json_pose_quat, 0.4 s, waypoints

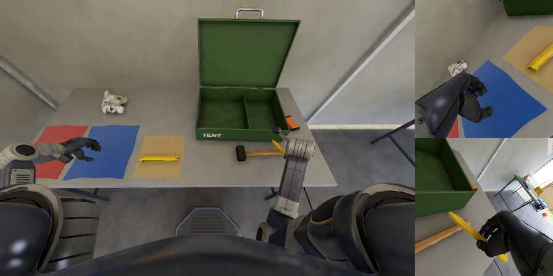R 387 -382 110, 0 -1 -100, 54 -84 1, 9, tips 16 33 124, 21 57 126, 4 56 125, -12 54 122, -28 53 109. L 389 529 122, 0 0 -100, -98 17 0, 33, tips 15 -23 124, 21 -71 125, 4 -71 125, -13 -72 122, -28 -73 109. Base. Head 0 57. Camera 102 1 704, 54 0 -84, 0 -100 0
{"right": {"position": [0.387, -0.382, 0.110], "rotation": [0.004, 0.959, 0.284, -0.002], "gripper": 0.009, "thumb": [0.016, 0.033, 0.124], "index": [0.021, 0.057, 0.126], "middle": [0.004, 0.056, 0.125], "ring": [-0.012, 0.054, 0.122], "little": [-0.028, 0.053, 0.109]}, "left": {"position": [0.389, 0.529, 0.122], "rotation": [0.000, -0.643, 0.766, -0.001], "gripper": 0.033, "thumb": [0.015, -0.023, 0.124], "index": [0.021, -0.071, 0.125], "middle": [0.004, -0.071, 0.125], "ring": [-0.013, -0.072, 0.122], "little": [-0.028, -0.073, 0.109]}, "base": [0.000, 0.000, 0.000], "head": [0.000, 0.996]}

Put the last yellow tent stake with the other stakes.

{"right": {"position": [0.390, -0.230, 0.113], "rotation": [0.001, 0.881, 0.474, 0.000], "gripper": 0.000, "thumb": [0.015, 0.053, 0.117], "index": [0.020, 0.044, 0.121], "middle": [0.004, 0.051, 0.123], "ring": [-0.013, 0.052, 0.121], "little": [-0.027, 0.054, 0.109]}, "left": {"thumb": [0.015, -0.022, 0.124], "ring": [-0.013, -0.071, 0.122]}, "head": [0.003, 0.994]}
